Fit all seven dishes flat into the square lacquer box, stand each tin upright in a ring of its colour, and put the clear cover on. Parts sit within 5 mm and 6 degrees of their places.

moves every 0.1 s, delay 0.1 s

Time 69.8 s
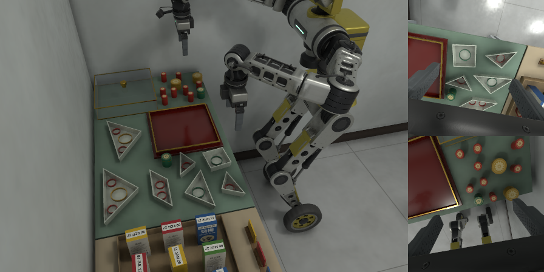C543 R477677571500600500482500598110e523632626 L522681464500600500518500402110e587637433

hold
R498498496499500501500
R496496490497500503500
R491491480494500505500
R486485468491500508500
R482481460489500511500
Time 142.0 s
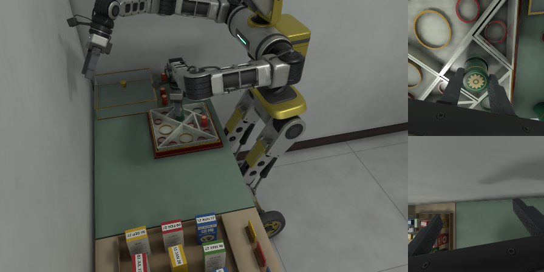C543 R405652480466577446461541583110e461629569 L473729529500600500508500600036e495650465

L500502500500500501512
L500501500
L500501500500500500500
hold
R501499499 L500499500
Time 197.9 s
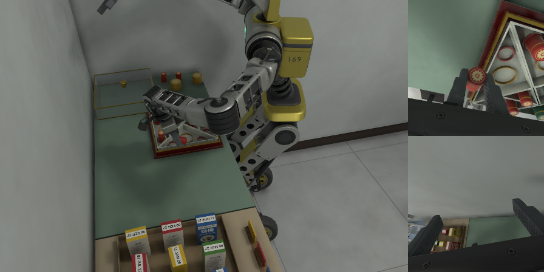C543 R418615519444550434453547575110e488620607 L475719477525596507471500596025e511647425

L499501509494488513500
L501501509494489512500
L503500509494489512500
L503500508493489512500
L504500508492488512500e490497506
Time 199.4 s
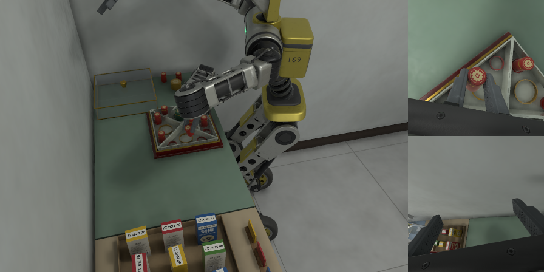C543 R418615519444550434453547575110e488620606 L484719490470586457419501558025e488650446

L516498506487488507500e475505551
L516501506488489506500e481506550
L516505506489489505500e486508546
L513512505491491504500e491510539
L509518503494495503500e494508529
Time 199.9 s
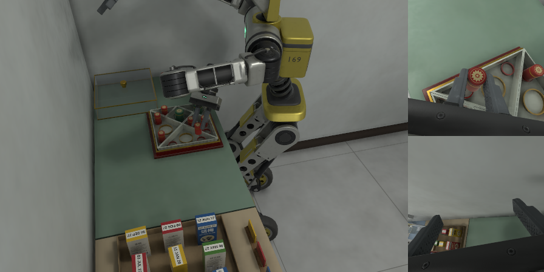C543 R418615519444550434453547575110e488620606 L493719493472569433408501539025e476653472

L504517501497497501500e497503520
L501513500e499501511
L500507500
hold
hold
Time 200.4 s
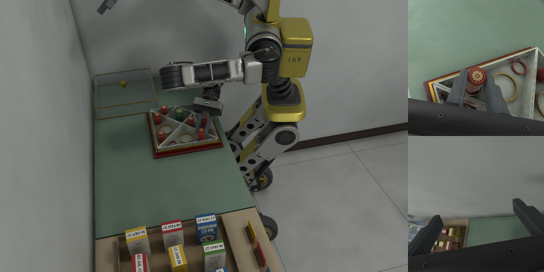C543 R418615519444550434453547575110e488620606 L496726494474564428406501534025e474655482

hold
L500503501e499498503
L500506501501500500500e499497506
L500507500e499496507
L500507500e499496508
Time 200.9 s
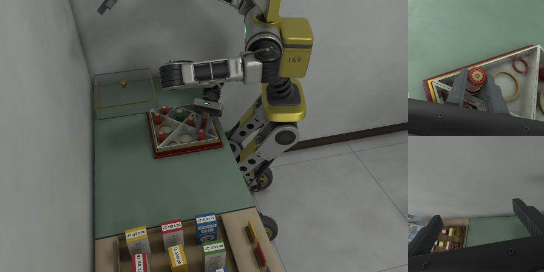C543 R418615519444550434453547575110e488620606 L496728494474565428406500534025e474655483

L500504500e500500504
L500502500500500500510e500501501
L500501500500500500508
hold
hold
L500499500
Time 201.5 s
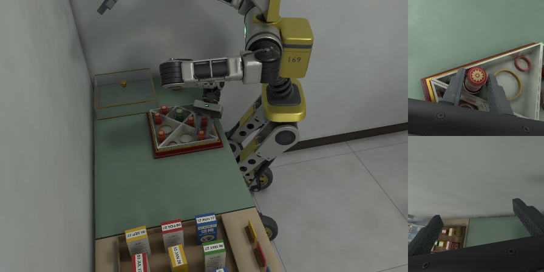C543 R418615519444550434453547575110e488620606 L496730494474565428406500534033e474654486

L500493500
L500486501
Re500499500 L500480504501500500500e499479501
L499477510503500499500e500470507
L498484525507500497500e501478510
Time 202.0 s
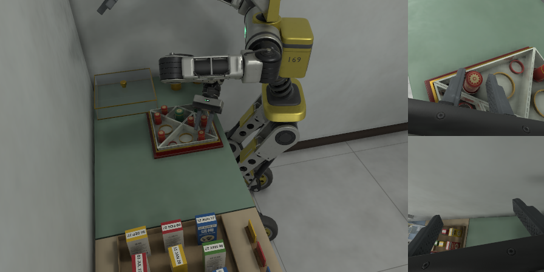C543 R418615518444550434453547575110e488620606 L496723496474566429406500534033e474649485

L498493540511500496533
L497500549513500495500
L497503553514500495500
L497504555515500495500
L498505555516500495500
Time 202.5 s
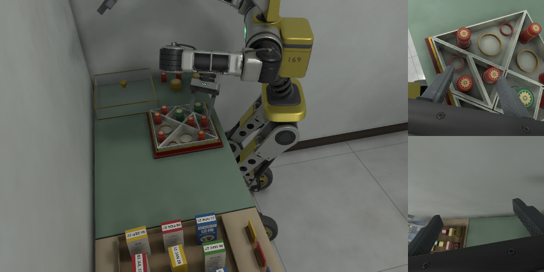C543 R418615519444550434453547575110e488620606 L494721523482583448406500534066e474645493

L498505556516500495500
L497504556516500495500
L497504556515500495500
L497504556515500495500e502507517
L497504556516500495500
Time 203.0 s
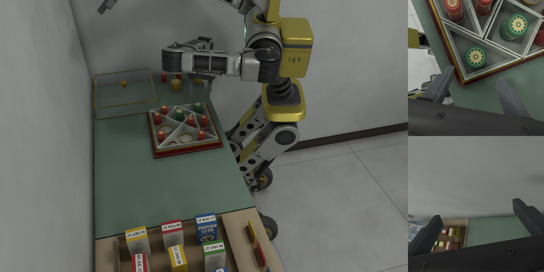C543 R418615519444550434453547575110e488620606 L493723551490595471406500534066e474649501

L497503556516500495500
L497503557516500495500
L497503557516500495500
L497503556516501495500
L497502554515501495500e508511519
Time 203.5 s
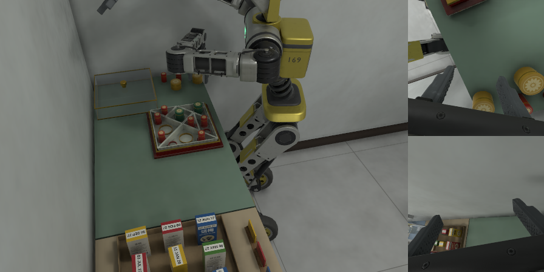C543 R418615519444550434453547575110e488620606 L492724582500600500406500534066e477656511

L497502549514500496500
L498503541512499497500
L499505527508500498500
L499506514504500499500
L499504506502500500500
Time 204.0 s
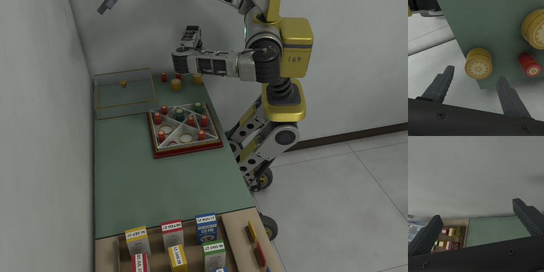C543 R418615519444550434453547575110e488620606 L491725604507598520406500534066e482662521

L499502501501500500500
hold
hold
L500508500
L499515500
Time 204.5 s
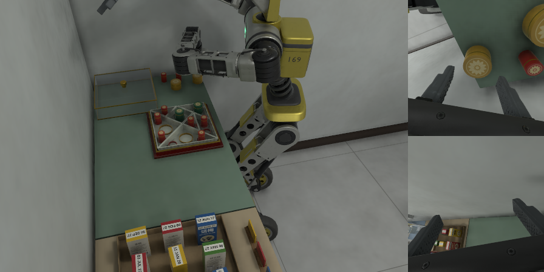C543 R418615519444550434453547575110e488620606 L491726604508597521406500534066e482663521

L499517500
L500515500
L500510500
L500505500
hold
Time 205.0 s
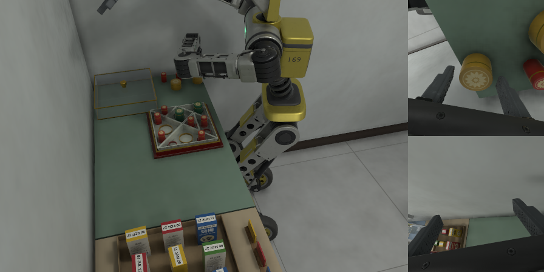C543 R418615519444550434453547575110e488620606 L491734604508597521406500534066e483668522

hold
L500500500500500500460
L500500500500500500460
L500500500500500500460
L500499500500500500490
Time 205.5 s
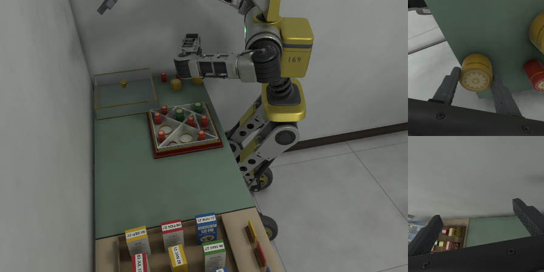C543 R418615519444550434453547575110e488620606 L491734604508597521406500534048e483668522

L500499500500500500490
L500500500500500500490
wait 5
L500492499
L500484498
L497472493
L495464485e488477484
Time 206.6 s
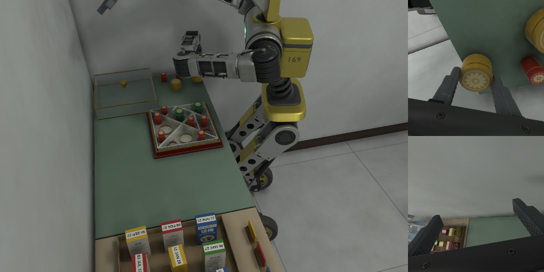C543 R418615519444550434453547575110e488620606 L491729604508597521406500534048e483666521

L491466473
L488475462
L485485454
L484493451
L483498450
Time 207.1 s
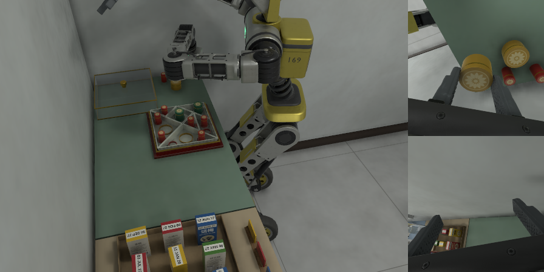C543 R418615519444550434453547575110e488620606 L484715585507597522406499534048e475657504

L483500449e499497450
L484501449e503497450
L484501450e506497453
L484501450e509497454
L484500450
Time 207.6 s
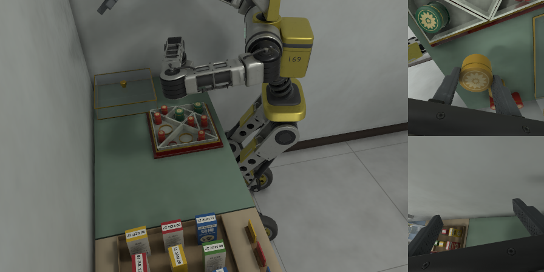C543 R418615519444550434453547575110e488619607 L475715557507597522406499534048e475656476

L484500450
L483500450
L484501450
L484502450e522498465
L484506452e522498469
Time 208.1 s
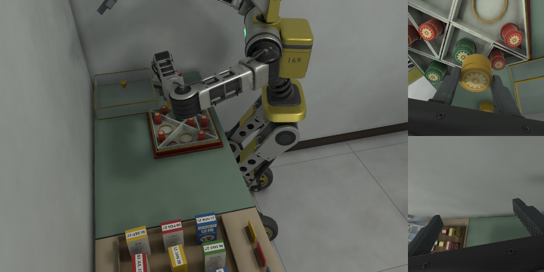C543 R418615519444550434453547575110e488620606 L466715529508597522406500534048e485655451

L485511455e520500475
L489519466
L493523479
L497520491
L499514498
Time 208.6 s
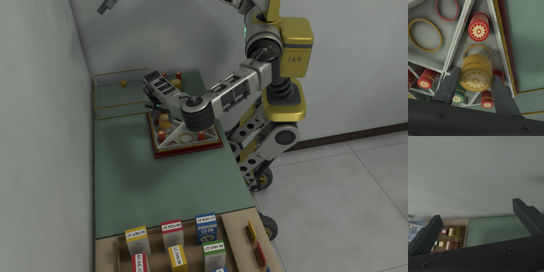C543 R418615519444550434453547575110e488620607 L460724511508597521406500534048e494657439

L500507500
hold
hold
hold
L500503501
L499506501499500500500
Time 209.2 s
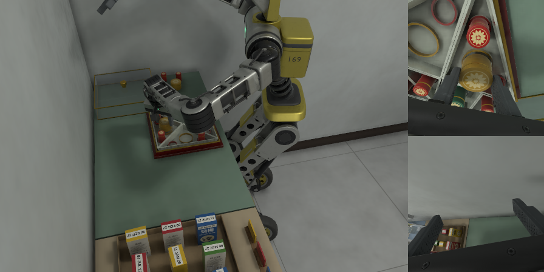C543 R418615519444550434453547575110e488619607 L460727510507597521406500534048e494659440

L500507500
L500506500
L500504500
L500503500500500500513
hold
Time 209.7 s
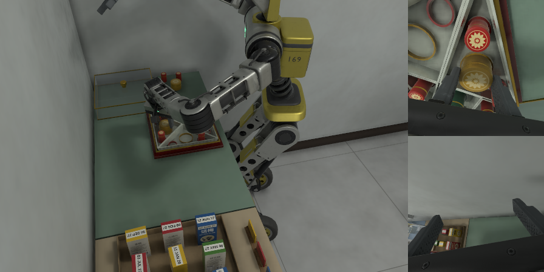C543 R418615519444550434453547575110e488619607 L459730511507598520406500534048e494660441

hold
hold
L500499500
L500493501
L500487504
L501482515499500500500
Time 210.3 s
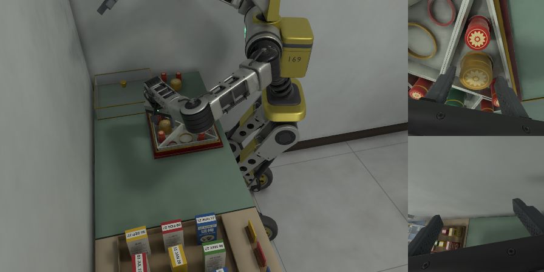C543 R418615519444550434453547575110e488619607 L459727511508598520406500534061e493659441

L502480528498500500505
L502485539497500501500e477491528
L502491546496500502500
L503495549496500501500
L503498549497500501500
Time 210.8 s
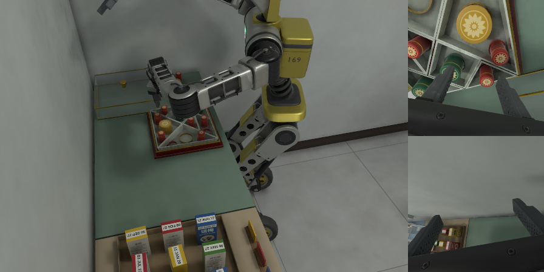C543 R418615519444550434453547575110e488620606 L461721530506599515406500534066e484656452

L503500549497499502500
L503501549496499502500
L503500549496500501500e488497553
L503500550497500501500
L503500549497500502500
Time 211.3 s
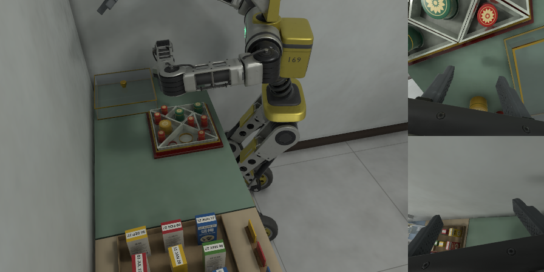C543 R418615519444550434453547575110e488620606 L463721560504600507406501533066e474656486

L503500549497500502500
L503501549497500502500
L503504548497500501500
L503508541497500501500
L502511531
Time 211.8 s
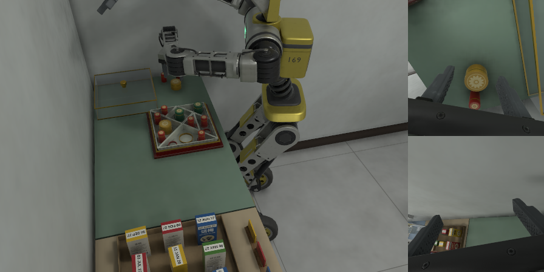C543 R418615519444550434453547575110e488620606 L464722584502600501406501533066e477658511

L501512518499500501500
L500511508
Le502500502
L499502500
hold
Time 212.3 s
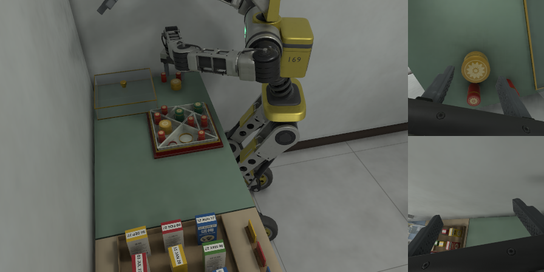C543 R418615519444550434453547575110e488620606 L465727591501600499406501533066e482660522

hold
L501507500501501501500
L502514500
L501516499
L500515500
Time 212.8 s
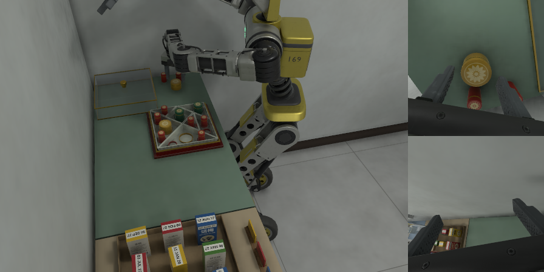C543 R418615519444550434453547575110e488619607 L465731591500600500406500534066e482662522

L500510500
L500504500
hold
L500501500
L500500500500501500460
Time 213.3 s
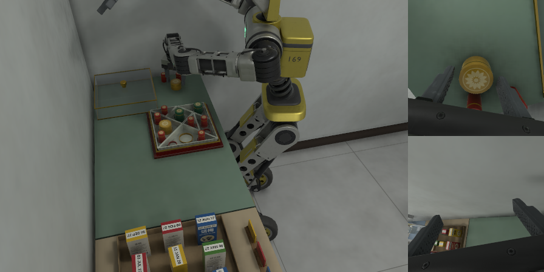C543 R418615519444550434453547575110e488619607 L465734591500600500406500534066e483664523

L500500500500500500460
L500500500500500500460
L500500500500500500490
L500500500500500500490
L500500500500500500490
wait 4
L500493500
L500484499
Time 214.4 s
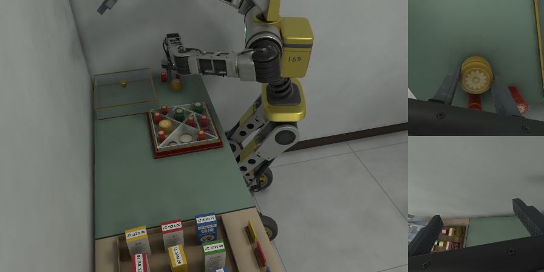C543 R418615519444550434453547575110e488619607 L465734591500600500406500534048e483664523

L501472494500501500500
L502463486500502500500e488478480
L504464474500504500500e485476469
L506471463500506499500e485479461
L508482455500507499500e488488452
